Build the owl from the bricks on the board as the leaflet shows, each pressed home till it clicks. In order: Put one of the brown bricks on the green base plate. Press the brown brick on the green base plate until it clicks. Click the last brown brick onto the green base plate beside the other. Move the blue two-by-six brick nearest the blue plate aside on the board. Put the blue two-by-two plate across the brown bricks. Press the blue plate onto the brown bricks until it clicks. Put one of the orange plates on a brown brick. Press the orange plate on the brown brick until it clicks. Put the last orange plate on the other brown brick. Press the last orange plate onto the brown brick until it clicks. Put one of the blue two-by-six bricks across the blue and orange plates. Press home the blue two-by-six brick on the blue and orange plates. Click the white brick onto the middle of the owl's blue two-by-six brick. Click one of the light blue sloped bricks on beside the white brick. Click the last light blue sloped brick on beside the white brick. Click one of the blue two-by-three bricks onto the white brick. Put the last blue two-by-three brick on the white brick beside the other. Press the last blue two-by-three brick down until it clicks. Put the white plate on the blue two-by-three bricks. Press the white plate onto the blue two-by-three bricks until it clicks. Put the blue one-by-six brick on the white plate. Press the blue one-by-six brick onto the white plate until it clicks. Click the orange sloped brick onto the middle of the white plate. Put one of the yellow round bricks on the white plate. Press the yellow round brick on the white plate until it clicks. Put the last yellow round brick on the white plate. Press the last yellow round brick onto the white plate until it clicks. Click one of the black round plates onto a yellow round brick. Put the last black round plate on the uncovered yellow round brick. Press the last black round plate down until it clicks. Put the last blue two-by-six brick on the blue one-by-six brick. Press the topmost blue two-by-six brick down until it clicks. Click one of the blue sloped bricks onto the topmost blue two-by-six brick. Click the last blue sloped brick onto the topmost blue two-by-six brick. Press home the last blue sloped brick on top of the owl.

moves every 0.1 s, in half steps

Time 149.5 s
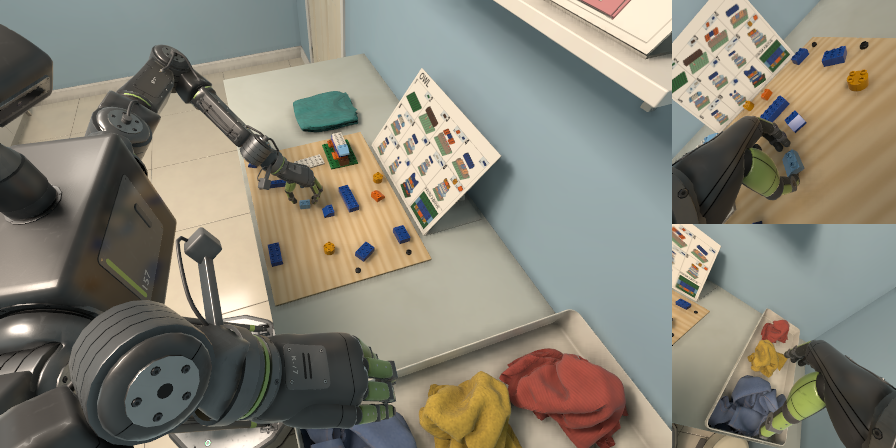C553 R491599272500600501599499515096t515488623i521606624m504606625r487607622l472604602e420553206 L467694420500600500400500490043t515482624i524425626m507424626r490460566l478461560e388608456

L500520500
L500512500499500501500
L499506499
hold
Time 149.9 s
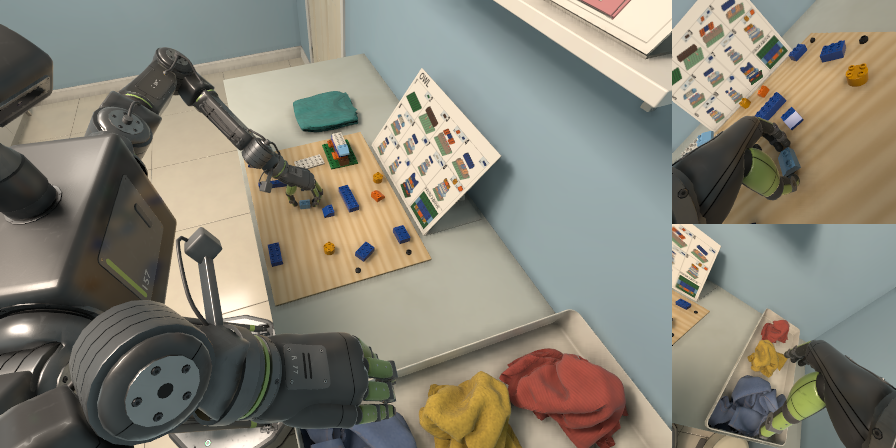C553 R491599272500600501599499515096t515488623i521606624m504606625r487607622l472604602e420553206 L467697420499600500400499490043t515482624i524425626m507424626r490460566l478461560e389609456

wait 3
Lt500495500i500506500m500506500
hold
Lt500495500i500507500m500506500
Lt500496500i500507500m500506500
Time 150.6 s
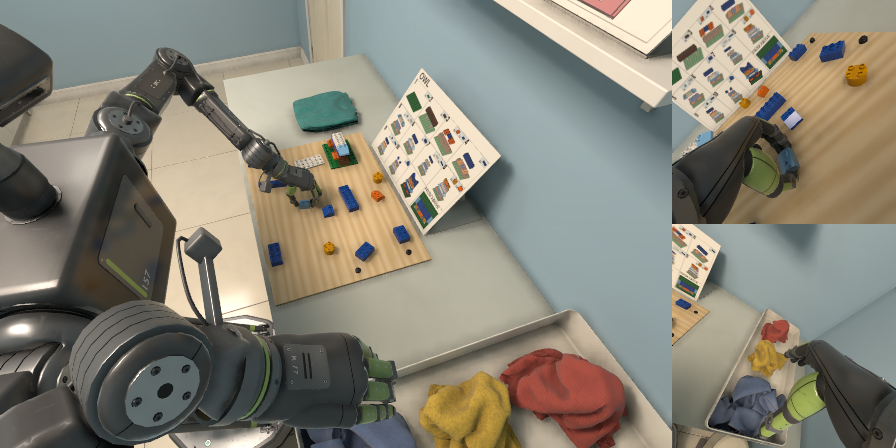C553 R491599272500600501599499515096t515488623i521606624m504606625r487607622l472604602e420553206 L467697420499600500400499491032t515478624i524431626m507430626r490460566l478461560e389609456

Lt500496500i500507500m500506500
Lt500501500i500502499m500506499
L500498500t501493498i499505498m499503498
Lt502479494i499510497m499508496r500500497l501499498
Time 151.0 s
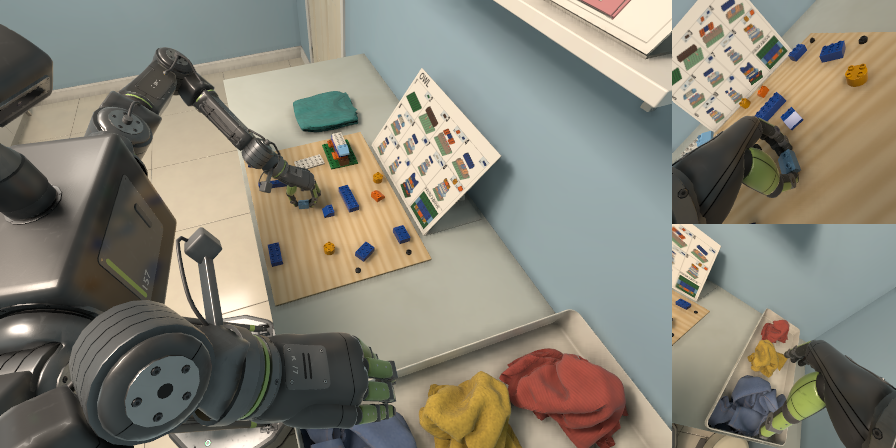C553 R491599272500600501599499515096t515488623i521606624m504606625r487607622l472604602e420553206 L467696420499600500400499491028t515479625i524435625m507435625r490460566l478461560e389609456

Lt503467489i498514495m499512494
Lt503467488i498516494m499514494r500500497l501499497
L499496499i498517494r500500497
L500482500t504468489r500500497l500500498
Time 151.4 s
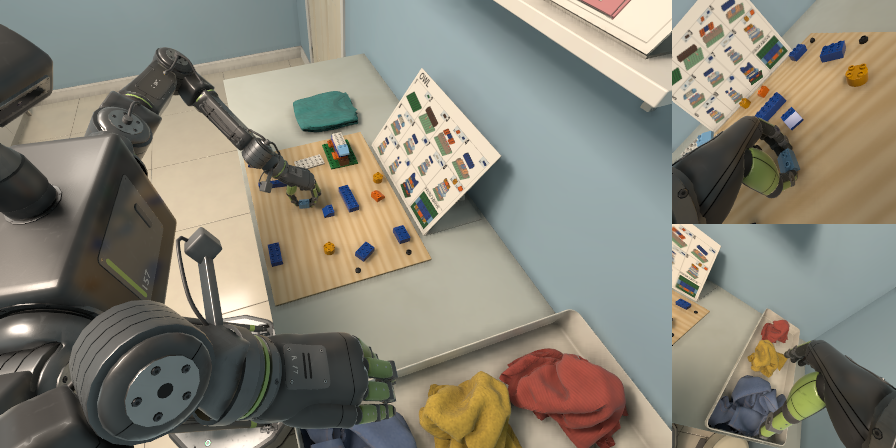C553 R491599272500600501599499515096t515488623i521606624m504606625r487607622l472604602e420553206 L467696420499600500400499491025t514476624i524435625m506435625r490459562l479460556e389609456

L501464504r500500497l500500498
L507448521500498500500r500500497l500500498
L513440543
L523442567500496500500m500514494r500499497l500499498
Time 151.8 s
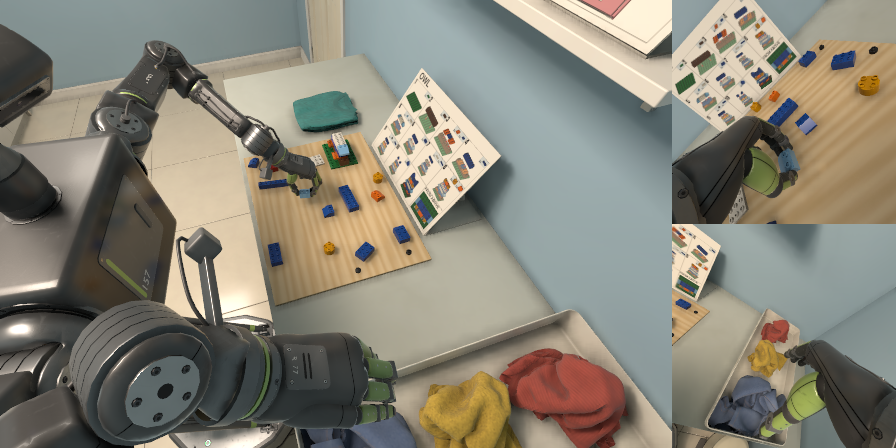C553 R491599272500600501599499515096t515488623i521606624m504606625r487607622l472604602e420553206 L468688423499600500401499490025t514476624i524436625m506435625r490460559l479460554e385604457

L531450584500494500500
L535460594500494500500
L536468598500492500500r499499499l500499498
L535474600501492499500
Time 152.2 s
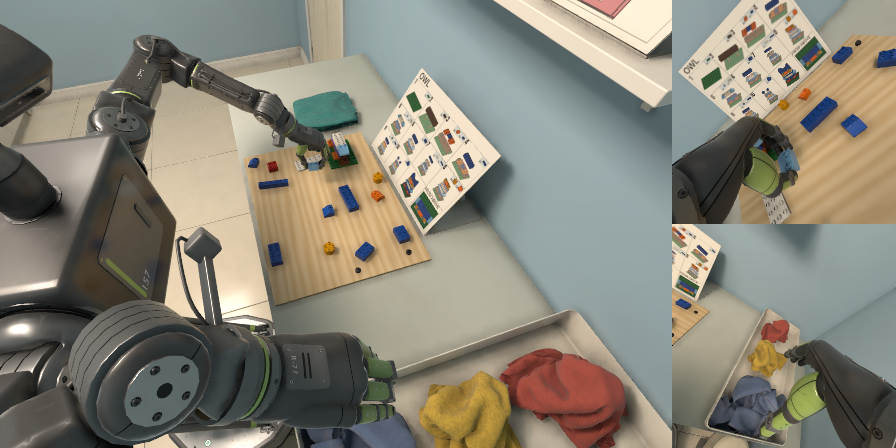C553 R491599272500600501599499515096t515488623i521606624m504606625r487607622l472604602e420553206 L475678442499600500401499485025t514476624i525436625m506435625r490459557l478459552e383601456

L535478600501494499500
L536482601500494500500
L536488601500494500500
L536494598501494499500
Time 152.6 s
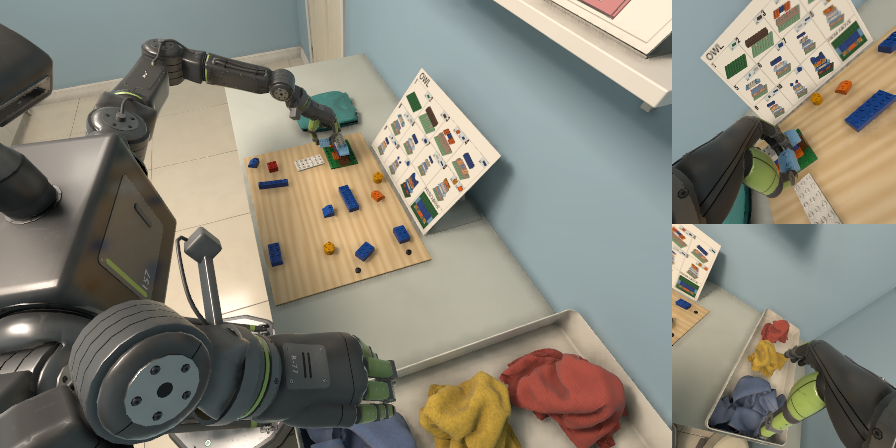C553 R491599272500600501599499515096t515488623i521606624m504606625r487607622l472604602e420553206 L484674468499600499402499480025t514476624i525436625m506435625r490458556l478458551e388604457

L534498593501494499500e547514500
L527502580501494499500
L521504565503494500500
L512512544
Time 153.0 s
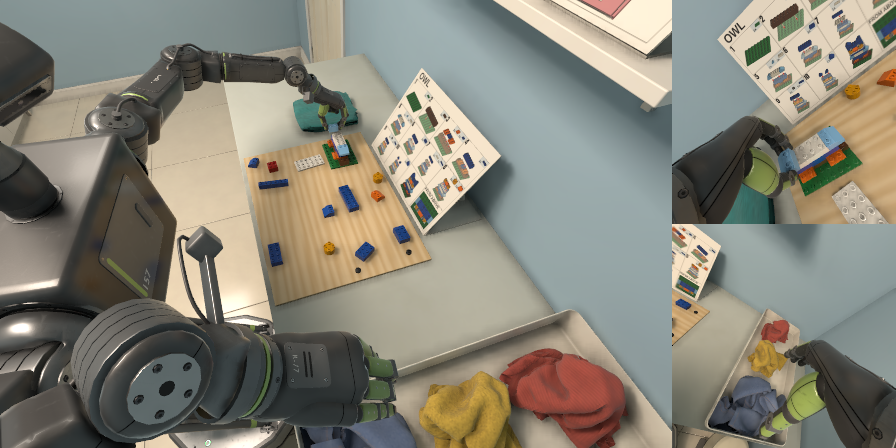C553 R491599272500600501599499515096t515488623i521606624m504606625r487607622l472604602e420553206 L491675486500600499403499475025t514476624i525436625m506435625r490458556l478458551e399608456

L507512524501496499500
L501508510
hold
hold
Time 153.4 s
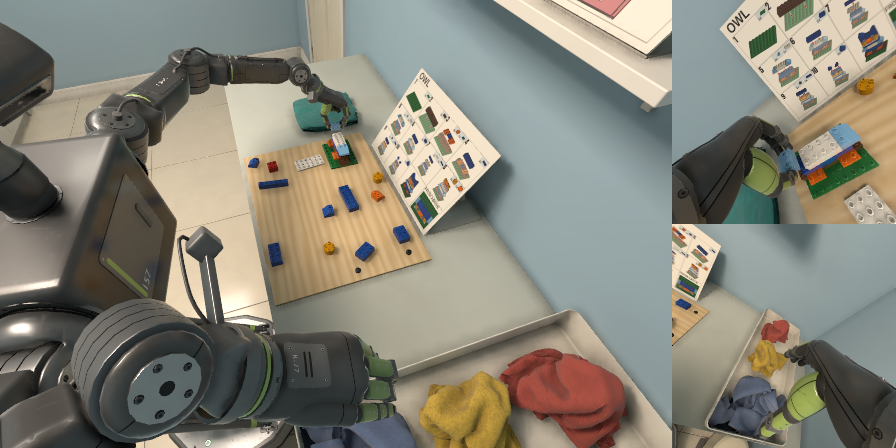C553 R491599272500600501599499515096t515488623i521606624m504606625r487607622l472604602e420553206 L492677489500600499403500474025t514476624i525436625m506435625r490458556l478458551e401610456

L499496499
hold
L500498497
L500504497499498501500
L501512496497494503500
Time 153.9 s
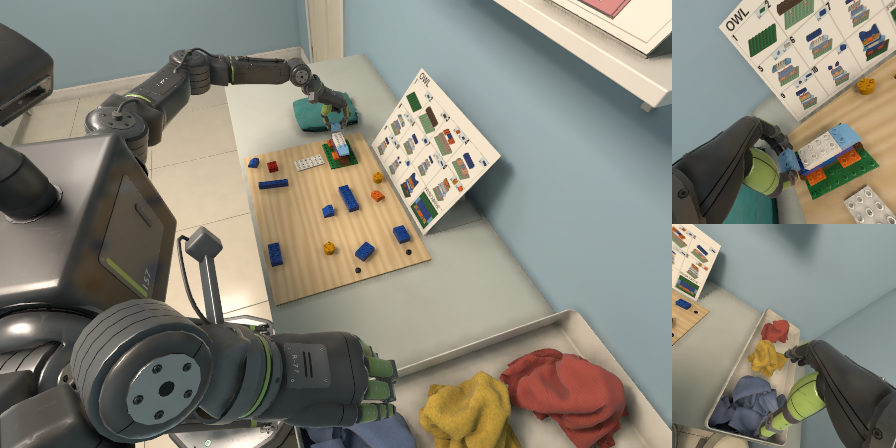C553 R491599272500600501599499515096t515488623i521606624m504606625r487607622l472604602e420553206 L492678489499600499404499473025t514476624i525436625m506435625r490458556l478458551e402610455

L500516494
L499516496500496503500
L499512499
L499508499
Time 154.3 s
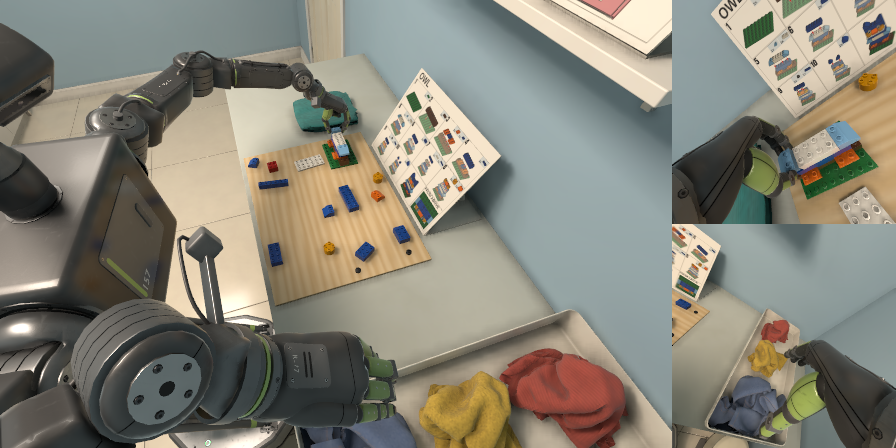C553 R491599272500600501599500515096t515488623i521606624m504606625r487607622l472604602e420553206 L492682489498600498405497470025t514476624i525436625m506435625r490458556l478458551e403611455

hold
L499498499
Lt505467488i496517494r500499499
hold
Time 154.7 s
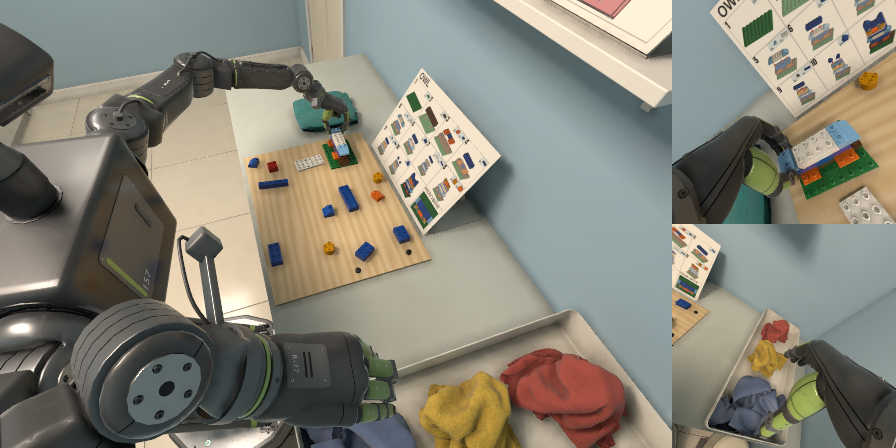C553 R491599272500600501599500515096t515488623i521606624m504606625r487607622l472604602e420553206 L492682489498600498405497470025t515476624i524435625m506435625r490458556l478458551e404611455

hold
hold
L499496496
L497496494
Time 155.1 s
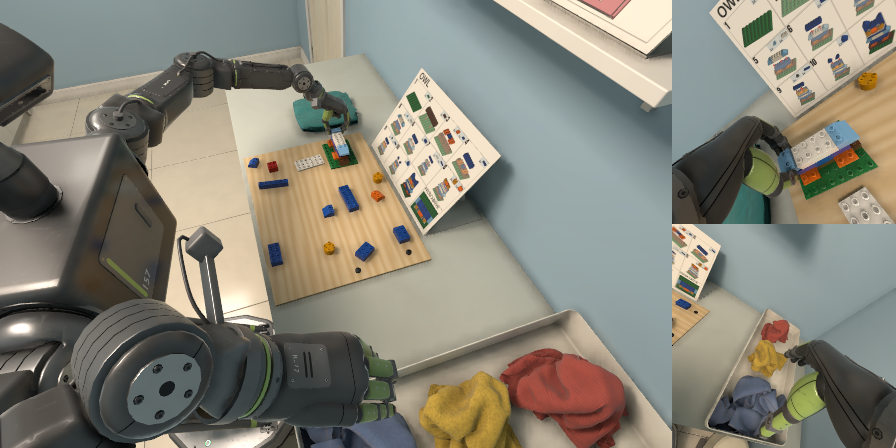C553 R491599272500600501599500515096t515488623i521606624m504606625r487607622l472604602e420553206 L492682488498600498405497470025t515476624i522435625m506435625r490457556l478458551e404611455

L497496497
hold
hold
hold
L500498497497506497500t503468488i499517494m500513495
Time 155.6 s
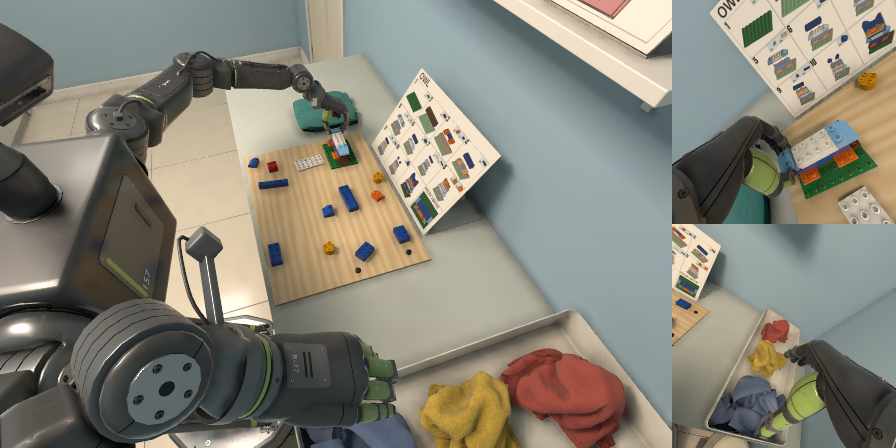C553 R491599272500600501599500515096t515488623i521606624m504606625r487607622l472604602e420553206 L492682488498600498405497470025t515476624i522435625m506435625r490457556l478458551e403611455

L500498497496510496500
L499500499
L499500499501502499500
L499500496503502500500
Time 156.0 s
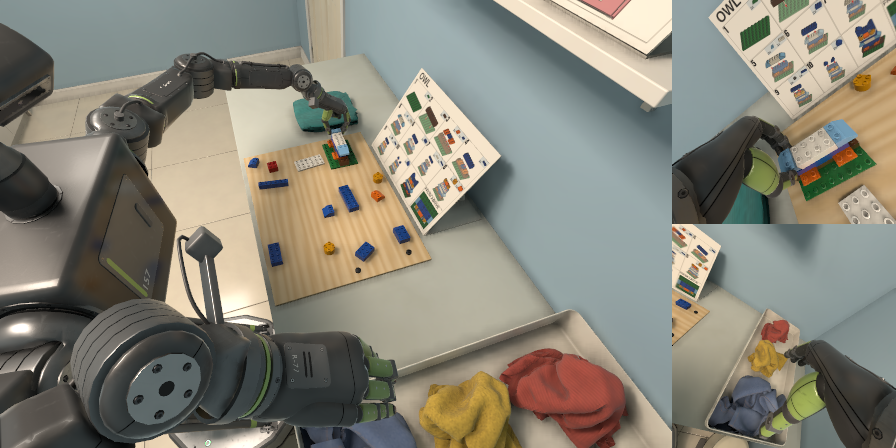C553 R491599272500600501599499515096t515488623i521606624m504606625r487607622l472604602e420553206 L492683488500600497403499475025t515475624i524435625m507434625r490457556l478458551e404612455

L499502496504500501500
L499506496507500502500
L499508496507500502500
L499512496504500501500
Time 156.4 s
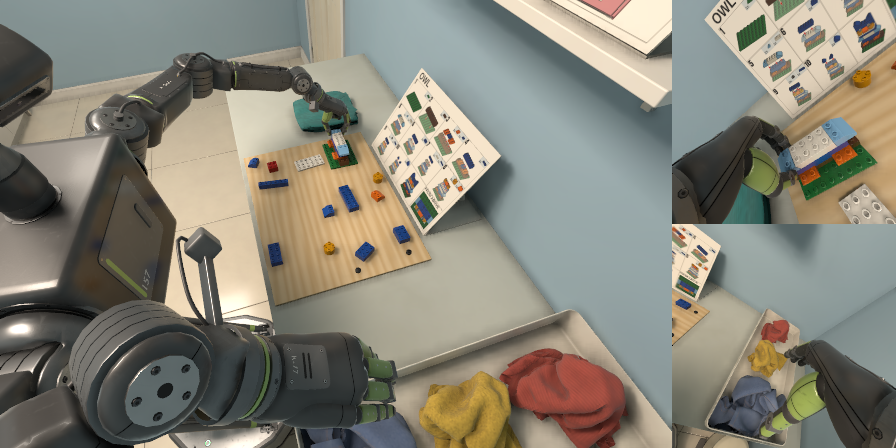C553 R491599272500600501599499515096t515488623i521606624m504606625r487607622l472604602e420553206 L492684488499600501403499475025t515475624i524435625m507434625r490457556l478458551e403612455

L500512497
L499512499
L499510499
L499506499
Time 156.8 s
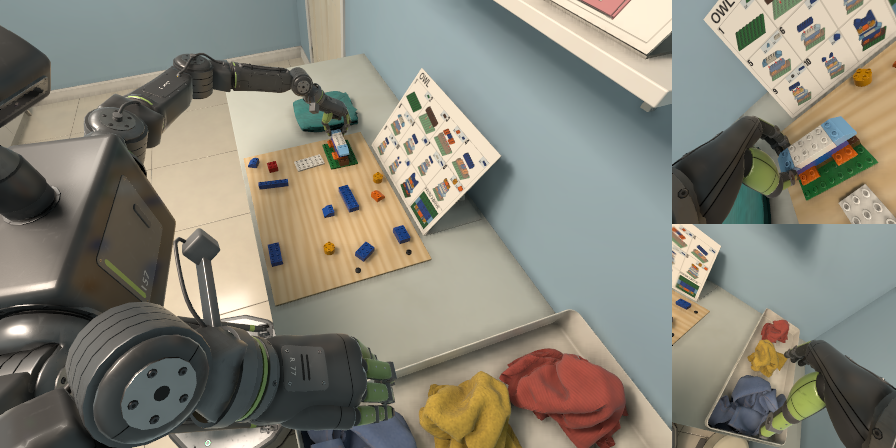C553 R491599272501600501599499515096t515488623i521606624m504606625r487607622l472604602e420553206 L492684488499600502403500474025t515475624i524435625m507435625r490457556l478458551e404612455

L499502499
hold
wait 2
L499498499
hold
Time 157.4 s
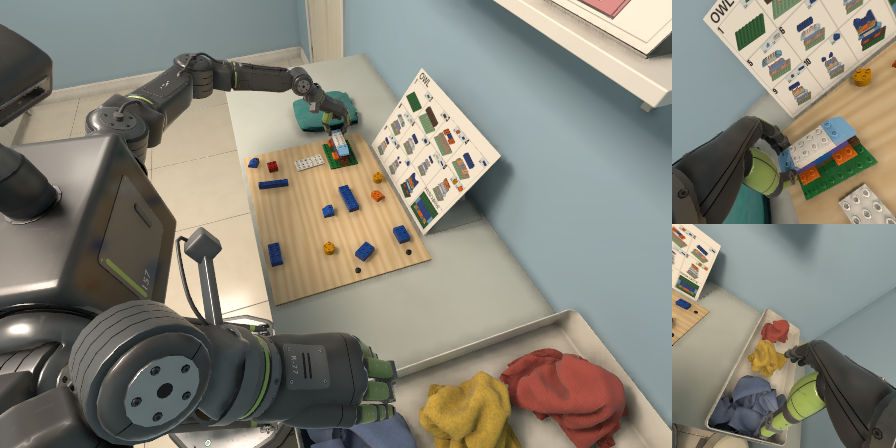C553 R491599272500600501599499515096t515488623i521606624m504606625r487607622l472604602e420553206 L492684488499600502403499475025t515475624i524435625m507434625r490457556l478458551e403612455

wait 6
Lt502477493i498512496m499510496
Lt500493499i500504499m500503499
L499500499t500501500i500499500m500499500
Lt500503500i500497500m500497500
Lt500505500i500494500m500494500r500500501
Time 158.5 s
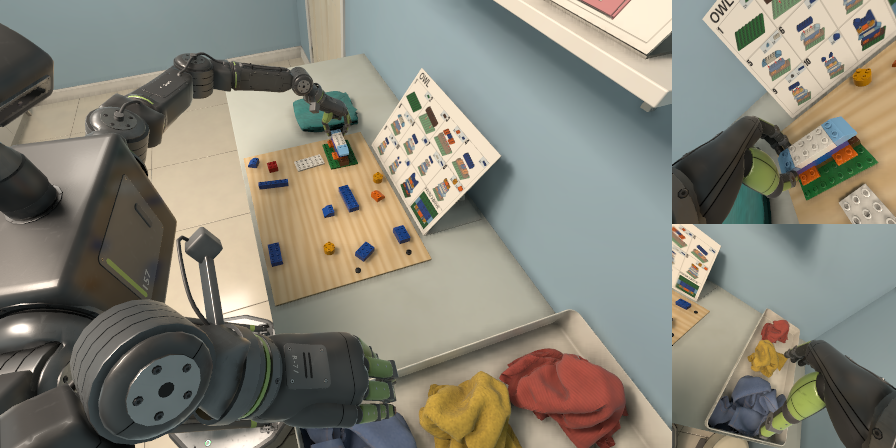C553 R491599272500600501599499515096t515488623i521606624m504606625r487607622l472604602e420553206 L492684488498600502403499475030t515478624i524433625m507432625r490457556l478458551e403612455

Lt500506500i500491500m500491500r500501502l500501501
Lt500503500i500493500m500494500r500502506l501502505
Li500497500r500501504l500502504
L499492496t500499500m499500500r500501507l501501506
